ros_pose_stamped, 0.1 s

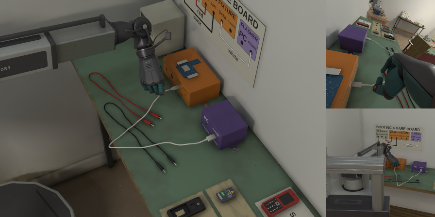R 672 -268 921, 24 -14 -96, -61 -79 -4, 0, tips 18 33 102, 19 62 103, 6 35 84, -8 31 76, -18 32 69. Camera -9 -1044 1994, 44 50 -75, 74 -67 -1
pose: {position: {x: 0.6723, y: -0.2677, z: 0.9208}, orientation: {x: 0.935, y: -0.325, z: 0.139, w: 0.024}}
gripper: {position: 0.0005}
thumb: {thumb_x: 0.0182, thumb_y: 0.0332, thumb_z: 0.1023}
index: {index_x: 0.0186, index_y: 0.0619, index_z: 0.1028}
middle: {middle_x: 0.0064, middle_y: 0.0354, middle_z: 0.0844}
ring: {ring_x: -0.0084, ring_y: 0.0307, ring_z: 0.0762}
little: {little_x: -0.0180, little_y: 0.0316, little_z: 0.0687}

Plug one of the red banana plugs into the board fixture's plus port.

pose: {position: {x: 0.6556, y: -0.2733, z: 0.9219}, orientation: {x: 0.910, y: -0.393, z: 0.131, w: 0.037}}
gripper: {position: 0.0071}
thumb: {thumb_x: 0.0178, thumb_y: 0.0293, thumb_z: 0.1038}
index: {index_x: 0.0182, index_y: 0.0662, index_z: 0.1047}
middle: {middle_x: 0.0063, middle_y: 0.0369, middle_z: 0.0864}
ring: {ring_x: -0.0084, ring_y: 0.0311, ring_z: 0.0783}
little: {little_x: -0.0182, little_y: 0.0322, little_z: 0.0711}
